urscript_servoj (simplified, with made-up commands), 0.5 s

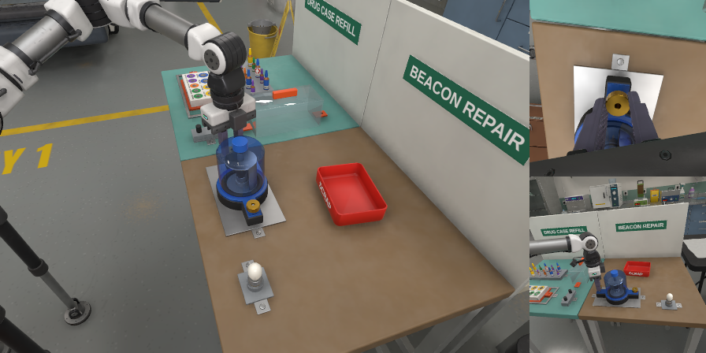R joints -35 111 94 103 71 82 -165, 714 -151 847, 0 0 -100, 99 15 1, 25. Torso joints 506. Camera 481 -725 1322, 36 64 -68, 88 -48 1
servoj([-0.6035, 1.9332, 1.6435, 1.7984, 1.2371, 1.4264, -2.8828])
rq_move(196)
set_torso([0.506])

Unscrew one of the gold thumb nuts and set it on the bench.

servoj([-0.6639, 1.9552, 1.5814, 1.8447, 1.2091, 1.4601, -2.7511])
rq_move(219)
